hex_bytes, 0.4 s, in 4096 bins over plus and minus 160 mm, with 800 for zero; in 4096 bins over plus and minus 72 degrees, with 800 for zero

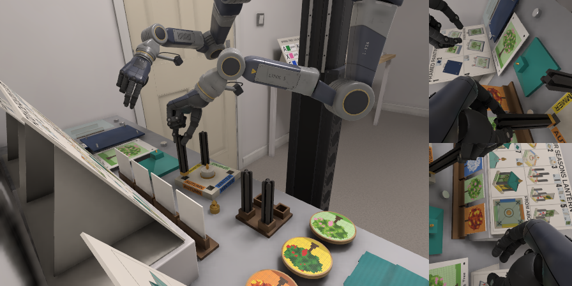R -276 216 800, -46 88 -9, 6 -6 -100, 22, tips 15 28 124, 24 65 125, 6 65 125, -10 40 66, -21 39 59. L -110 282 642, -29 88 -37, 80 1 -61, 5, tips 15 -33 124, 15 -61 125, 7 -45 63, -10 -43 56, -22 -42 51. Base. Camera 1204, -3 42 91, 100 6 0

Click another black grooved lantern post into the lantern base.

800800800800800800C448008008008008008008008008008008008008008008008278138627FE8027C4FFF800800800800800800800800800800800800800800800800800800
